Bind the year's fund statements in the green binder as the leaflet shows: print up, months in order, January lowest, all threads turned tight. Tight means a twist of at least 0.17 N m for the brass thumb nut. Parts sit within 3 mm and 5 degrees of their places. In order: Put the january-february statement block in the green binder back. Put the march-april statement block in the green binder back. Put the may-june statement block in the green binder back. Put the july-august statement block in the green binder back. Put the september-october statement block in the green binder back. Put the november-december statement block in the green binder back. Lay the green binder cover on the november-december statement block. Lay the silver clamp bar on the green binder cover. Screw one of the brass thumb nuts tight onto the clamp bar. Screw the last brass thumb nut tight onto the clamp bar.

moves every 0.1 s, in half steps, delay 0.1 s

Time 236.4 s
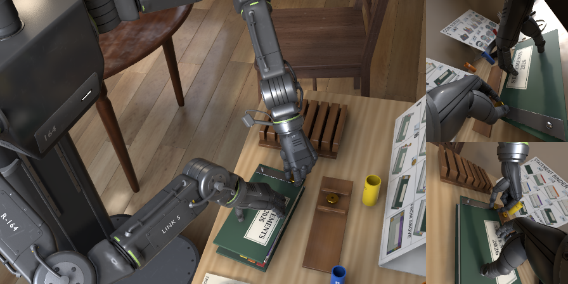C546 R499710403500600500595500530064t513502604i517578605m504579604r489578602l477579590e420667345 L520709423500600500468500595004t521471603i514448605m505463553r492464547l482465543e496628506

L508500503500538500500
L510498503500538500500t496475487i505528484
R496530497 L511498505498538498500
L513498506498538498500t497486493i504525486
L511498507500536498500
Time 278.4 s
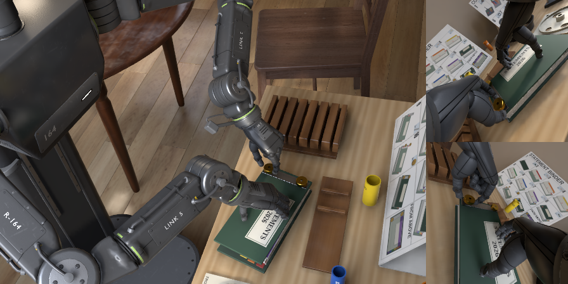C546 R501710403501600500597499523065t513500605i518578605m504578605r489578602l477579590e421668347 L505708432500600500424500565014t512476604i511437606m506463553r491464547l482465543e493631515

L517502461
Rm500507501 L538502481t500502500
L543502507i500500499m500501504r500500503l501502502
L542500527t501501501i500499500m500501506l500501505
R498528500 L539500537r500500503l500501504
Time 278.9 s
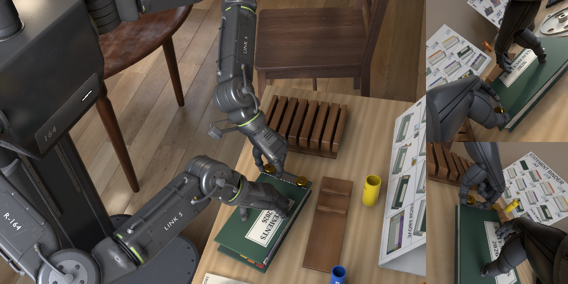C546 R501710402501600500597499523065t513501605i518578605m504579605r489578602l477579590e421668347 L508709428499600500424500565018t516483604i513443605m506463555r491464549l482467544e494631511

L516500544t494495500m500500502
Rt503503500 L487502542t493490499m500500501r500500501e483498537
Rt503503500 L466502519t497494499m500500501l501500501
L459502493t500499499m500500502r500500502
L460502473t502501500l500500501
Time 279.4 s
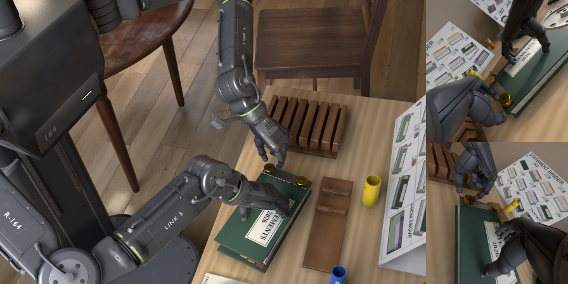C546 R501710403501600500597499523065t512500604i518578605m503578605r489578602l477579590e421668347 L508709435500600500424500565014t511479604i512441605m506464559r491464551l482467548e492630518

L463502462m500500502l500500501
L486500455r500501501l500500501
L515500458i502508499
L538500481l500500501e509490477
L545500506i500501500r500501501
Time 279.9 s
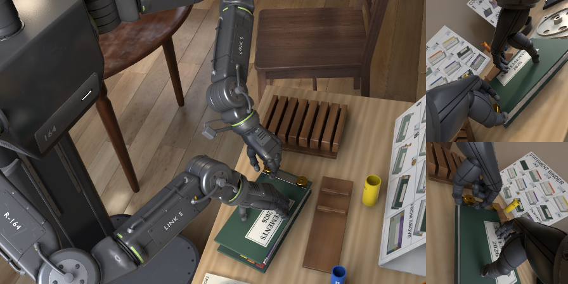C546 R501710403501600500597499523065t513500604i518578605m504578605r489578602l477579590e421668347 L505709428500600500424500565015t513480605i513442605m506464561r491465554l482467549e494632512

L542502527i500499500
L539500537
Rt503504501 L516502544t493495499r500501501
L487502542t492491499m499500501
L466502520t496493499
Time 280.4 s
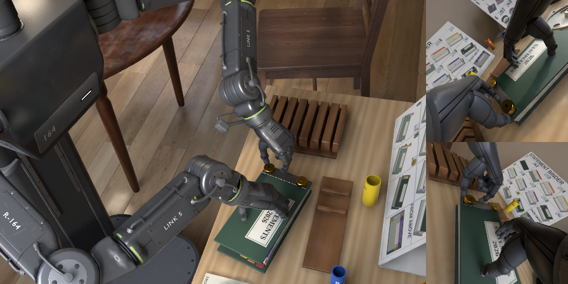C546 R501710403501600500597499523065t513501604i518578605m503578605r489578602l477579590e421668347 L511709433500600500424500565017t513482605i513441605m506464562r491466555l482467550e493630515

Rt503504501m500507502 L459502493t500498500
L460500473t501501500
L463500462i500502500
L486502455i501506500e518502455
Rt503505501 L515502458i501509499e518492455
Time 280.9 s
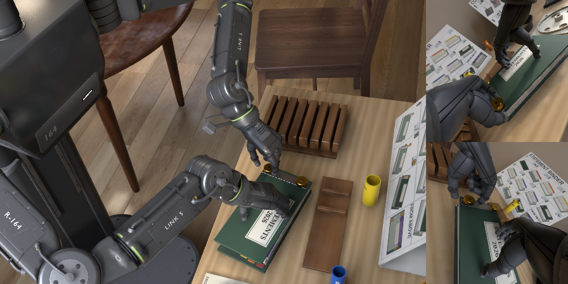C546 R501710403501600500597499523065t513500605i518578605m504577605r489578602l477579590e421668347 L504709431500600500424500565017t512480604i512436606m505464562r491467555l482467550e493632515

L538500479i500504500e509490479
L543500507i500501500e499492504
Rm499507501 L544500527i500499500e491494523
L539500537e488494530
L516502544t494495500e483496541
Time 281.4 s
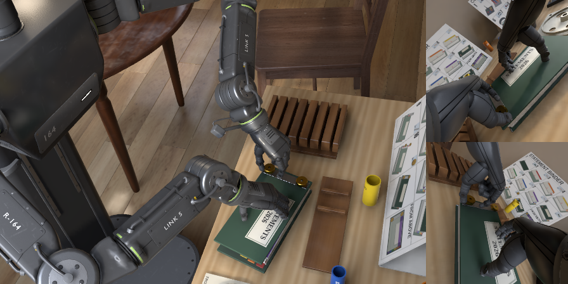C546 R501710403501600500597499523064t513502605i518578605m503579606r489578602l477579590e421668347 L509708430499600500424500565021t519487605i513442605m505464562r491467555l482467550e494630512

Rt503503500 L487502542t493490499e481500543
L466502520e489504524
Rm500507501 L459502493t500499500e501506496
Rt504504500 L460502473t501501500
L463502462
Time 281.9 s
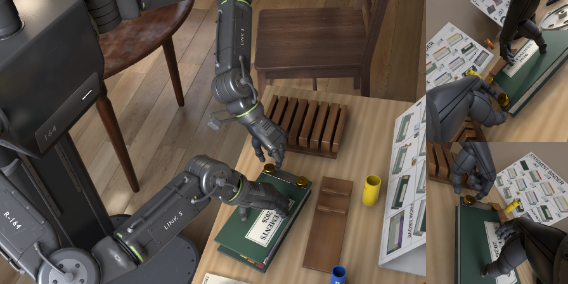C546 R501710403501600500597499523065t512500604i518578605m503578605r489578602l477579590e421668347 L506709435500600500424500564016t512479604i512438606m505464562r491467555l482467550e492630517

L486500455i501506500
Rm500508501 L517500458i501509499
L538500479i500504500
L543502507i500501500
Rt503504501 L542500527i500499500
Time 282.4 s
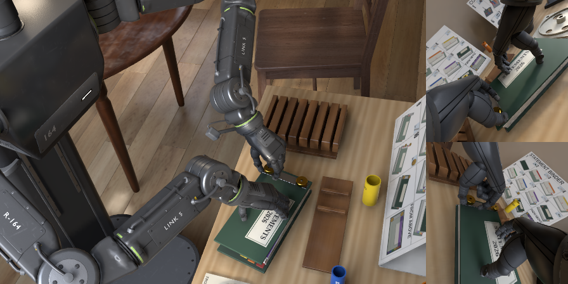C546 R501710403501600500597499523065t513501604i518578605m503579605r489578602l477579590e421668347 L507709428500600500424500565015t513480604i513442605m505464562r491467555l482467550e495631510

L539500537
L516502544t493495499
L487502542t492491499e483496539
Rt504503501m500506502 L466502520t497493499
L459500493t500499500
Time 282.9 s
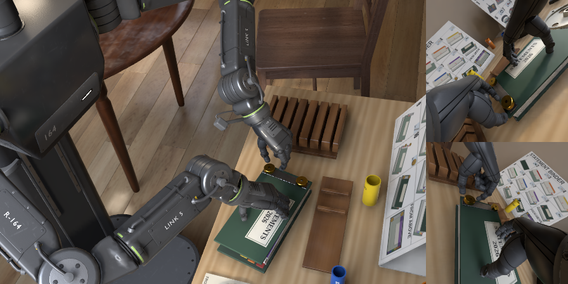C546 R501710403501600500597499523065t512500604i518578605m503578605r489578602l477579590e421668347 L509709435500600500424500565015t511480604i513441605m505464562r491467555l482467550e492630517

L460500473t502501500
L465502462
Rt504504501 L486502455i501507499
L514502456i501509499
L526500466i500504500
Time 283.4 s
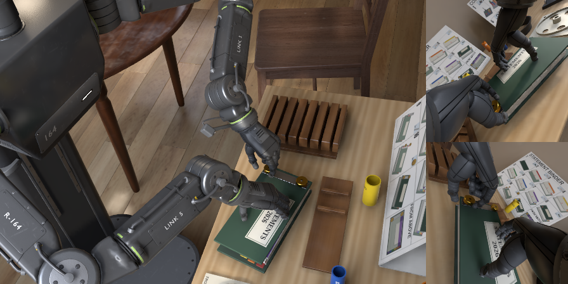C546 R501710403501600500597499523065t513500605i518578605m503578605r489578602l477579590e421668347 L504709429500600500424500565015t513480604i513440605m505464562r491467555l482467550e493632513

Li500501500
Li500499500
hold
Rm500508501
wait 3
L502502502
hold
hold
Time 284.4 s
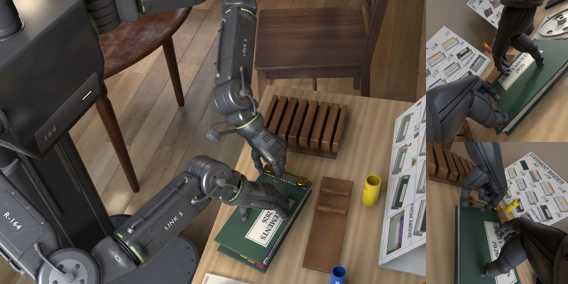C546 R501710403501600500597499523065t513501605i518578605m503578605r489578602l477579590e421668347 L506709426500600500424500565015t513480604i513441605m505464562r491467555l482467550e495632509

hold
L512502513
L523500523e494488517
Rt503503500 L535500534
Rt503503500 L535500538
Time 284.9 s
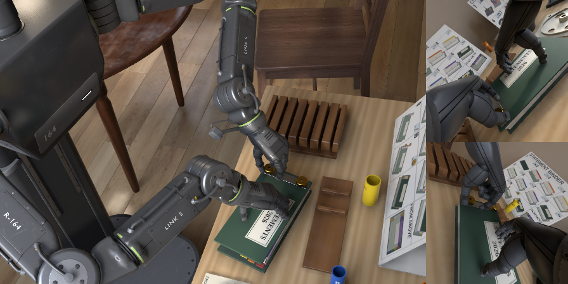C546 R501710403501600500597499523065t513501605i518578605m504579605r489578602l477579590e421668347 L508709428500600500424500565016t518481604i513441605m505464562r491467555l482467550e494631511

L514500545t492497500
L487500542t491492499
L466502520t495493499
L459502493t499498500
L460502473t501500500
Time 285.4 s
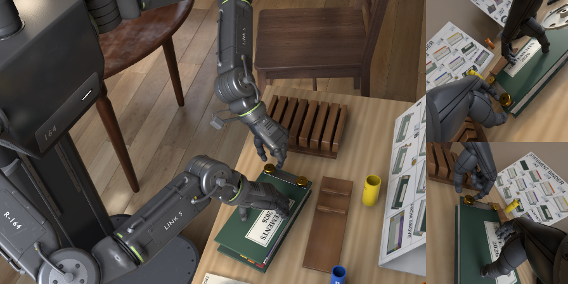C546 R501710403501600500597499523065t513500604i518578605m503578605r489578602l477579590e421668347 L508709435500600500424500565014t511479604i513441605m505464562r491467555l482467550e491630518

L463502462
L486502455i501507499e519500457
L517500458i501510499
L540500479i500505500
Rm499507501 L543500507i500501500
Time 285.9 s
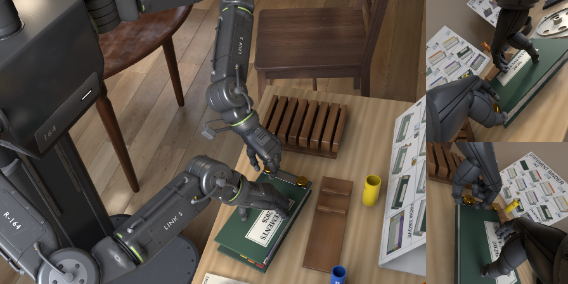C546 R501710403501600500597499523065t513501604i518578605m504578605r489578602l477579590e421668347 L505709428500600500424500565014t512480604i513442605m505464562r491467555l482467550e494632511

L542500527i500499500
Rt503503501 L537500538
L516502544
L487502542t493491499
L466502520
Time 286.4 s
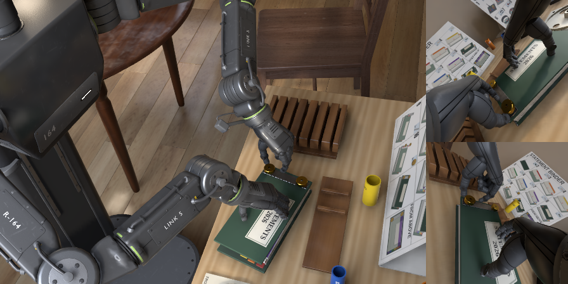C546 R501710403501600500597499523065t512501604i518578605m503578605r489578602l477579590e421668347 L511709433500600500424500565017t513482605i513441605m505464562r491467555l482467550e493630515

Rm500507502 L459500493t500499500e503500494
L458500471
Rt504503501 L463502460
L486502455
Rt504504501m500508502 L517500458i501509499
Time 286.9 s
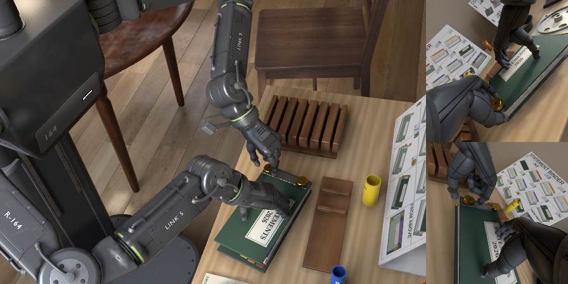C546 R501710403501600500597499523065t513500605i518578605m503577605r489578602l477579590e421668347 L503709431500600500424500565017t512480604i512437606m505464562r491467555l482467550e493631515

Rm500508501 L538500481i500504500
L543500507i500501500
L542500527
Rt503503500 L537500538
L516502544
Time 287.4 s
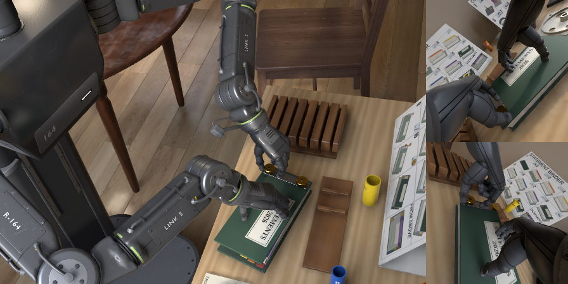C546 R501710403501600500597499523065t513501605i518578605m504579605r489578602l477579590e421668347 L509708430499600500424500565020t519486605i513442605m505464562r491467555l482467550e494631512

L487502542t493492499e483496539
L466502519t497494499
Rt504503500 L459500493t500498500
L460500473t501500500
L463502462t501501500
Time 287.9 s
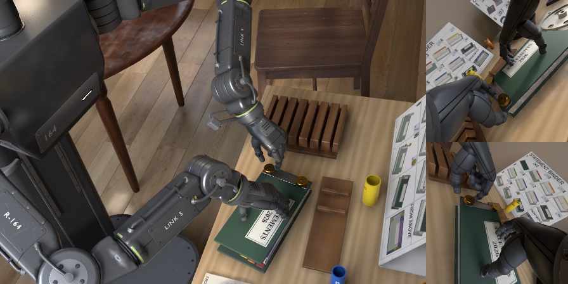C546 R501710403501600500597499523065t512500604i518578605m503578605r489578602l477579590e421668347 L506708435500600500424500564016t512479604i512437606m505464562r491467555l482467550e492631518

L486502455
Rm500508502 L515502458i501509499
Rt503503501 L538500481i500504500
L543500507i500501500
L542500527i500499500e492488519
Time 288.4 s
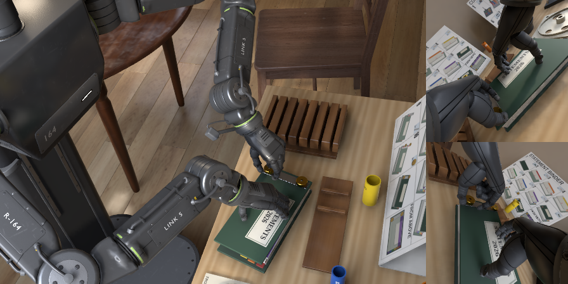C546 R501710402501600500597499523065t513500604i518578605m504578605r489578602l477579590e421668347 L507709428500600500424500565015t513480604i513442605m505464562r491467555l482467550e494632511

Rt503503501 L539502537
Rm499507501 L516502544t494496500
L487502542t493491499
Rt503502501 L466502520
Rm500507501 L459500493t500499500
